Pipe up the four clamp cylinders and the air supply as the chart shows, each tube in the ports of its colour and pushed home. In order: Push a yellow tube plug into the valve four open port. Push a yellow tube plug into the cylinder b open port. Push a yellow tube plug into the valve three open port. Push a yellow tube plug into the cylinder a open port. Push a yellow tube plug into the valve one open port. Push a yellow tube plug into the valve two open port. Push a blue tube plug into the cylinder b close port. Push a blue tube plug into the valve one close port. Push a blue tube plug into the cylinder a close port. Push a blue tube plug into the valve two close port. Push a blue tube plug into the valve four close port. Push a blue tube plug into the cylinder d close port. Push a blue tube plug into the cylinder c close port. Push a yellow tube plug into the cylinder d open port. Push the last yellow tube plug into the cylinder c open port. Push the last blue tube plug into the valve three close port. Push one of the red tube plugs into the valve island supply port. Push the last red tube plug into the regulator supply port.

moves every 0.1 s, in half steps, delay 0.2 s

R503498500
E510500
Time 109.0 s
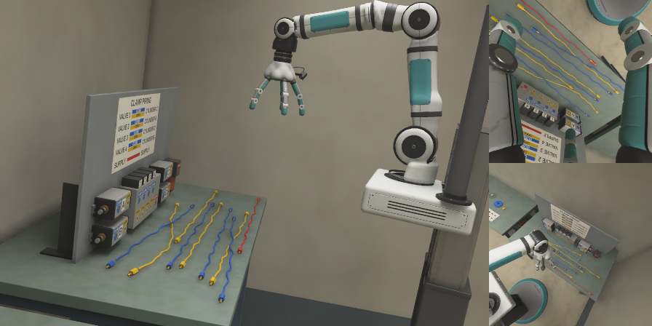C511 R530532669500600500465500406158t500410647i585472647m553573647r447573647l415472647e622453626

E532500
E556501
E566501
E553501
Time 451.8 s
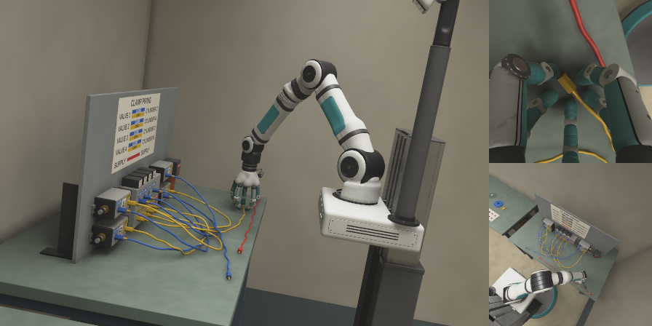C511 R520639745500600505501505400040t500465646i524493646m515520647r486520647l476492647e565501690

Rt500504502
Rt500501500i496501500m498497500r502496500l504502500
Rt500499498
Rt500495498i496501500m498497500
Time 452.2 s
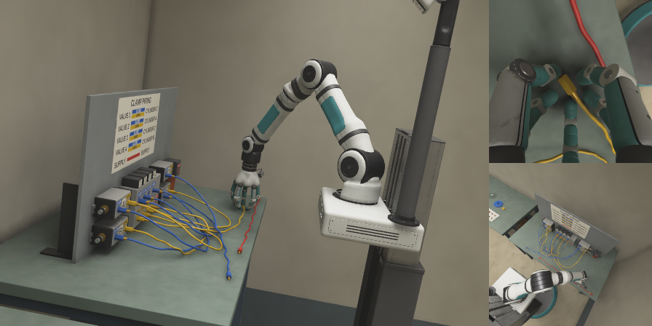C511 R520639745500600506501506400038t500468648i523493646m514520647r486520647l477492647e565501690

Rt500494498i496501500m498497500r503497500l504501500
Rt500494498m498497500r503497500
Rt500498499m498497500r503497500
Rt500502501m497497500r503496499
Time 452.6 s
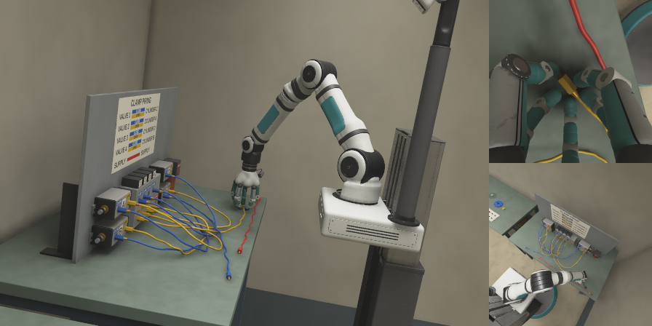C511 R520639745500600505501505400035t500461645i518494646m511516647r489515647l482494647e565501690

Rm497496500
Rt500504502
Rt500506501m497495498
Rt500507501m496494497r501499500
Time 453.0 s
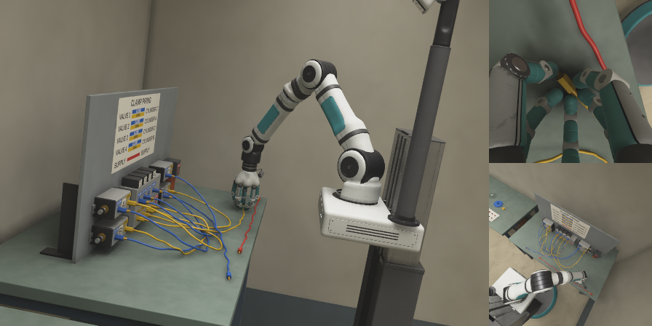C511 R520639745500600505501505400030t500463646i517494646m510514648r491512647l483494647e565501690

R503500497t500509499m496494496r501498500
Rt500507498m496496496
R503502497504500499500t500502499i498501501m500501501r501499500l503501500
R503502495518500497500i496501500m500502501l505502500
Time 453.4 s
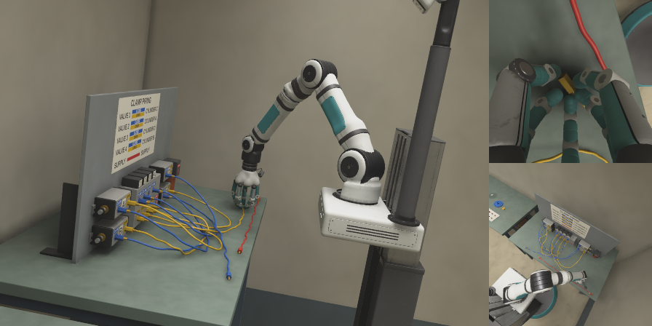C511 R521638745500600506501506400024t500468647i517494646m508509646r491512648l483494647e565500689

R504500491532500495500i495502500l505502500
R501498489536500496500i494502500l506502500
R500498492532500497500i495502500r501500499l506502500
R500498494531500498500i495502500l506502500
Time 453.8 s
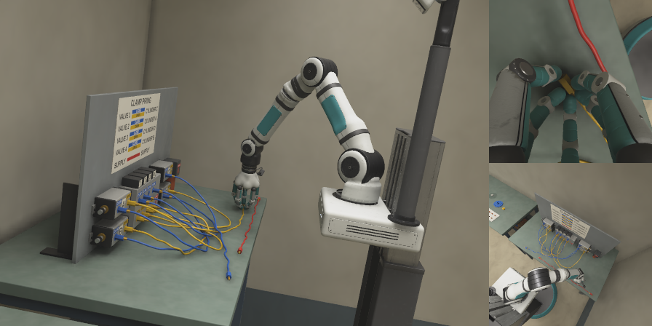C511 R521638745502596528502528404024t500469647i512496647m509511647r491511647l488496647e564498684

R502496493531500498500i494502499l507502501
R502494493531500498500i493502502l504501501
R500494494532500497500t500505499i493502496m496495497r505494497l508503495
R500492494536500496500t500507497i491503492m494493495r506492495l510504491
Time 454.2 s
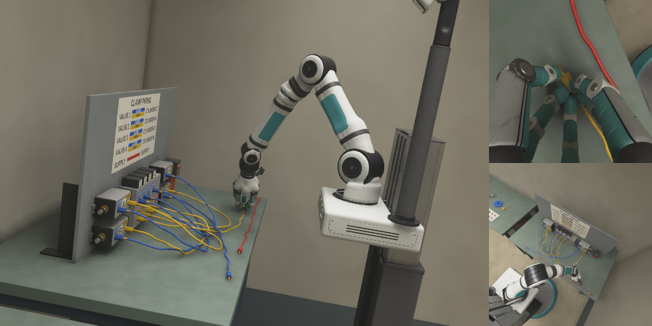C511 R521638744504589546502545411024t500469647i509497649m509511647r491512647l491497650e562497680

R498492494531500498500m494492495r506492495
R499494498517500502500t500504498i492503493m493493495r507493495l508503494
Rt500503499i491504493m493492494r507492494l509504494
Rt500503499i490505493m492492494r508492494l509505494
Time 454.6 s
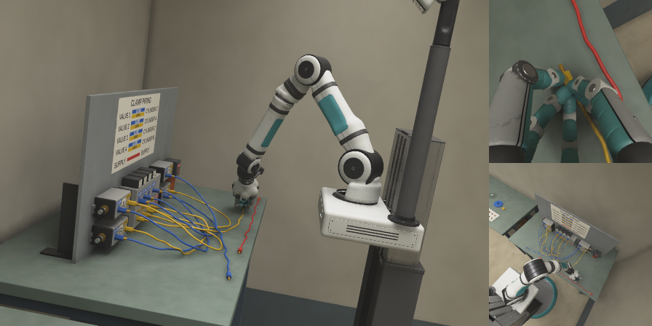C511 R520636743505578563503562422016t500476644i507496646m508509646r492509646l495497645e558498677

Rt500503499i489505492m491491493r508491493l510506493
R502496499506500498500t500504499i487506491m490490492r509490492l512506492
R499486498518500497500t500504499i486506491m489489492r510489492l513507491
R499478496526498497500t500504499i484507490m489488491r511489491l515507490
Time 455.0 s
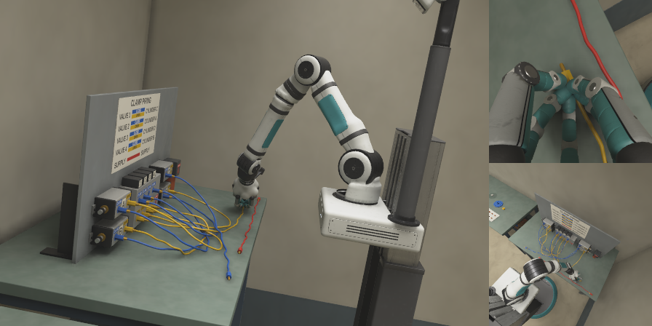C511 R521636744505577564503564423013t500480643i507496646m508508645r491508645l496496645e557498676

R501474498520498499500t500503499i483508489m488487490r512488490l517508490
R501474498513500501500t500504498i481509487m487486488r513487489l519509490
R502478499t500505498i479509486m486485487r514485488l521510489
R502484499t500505497i478510484m485484486r515485487l523511487
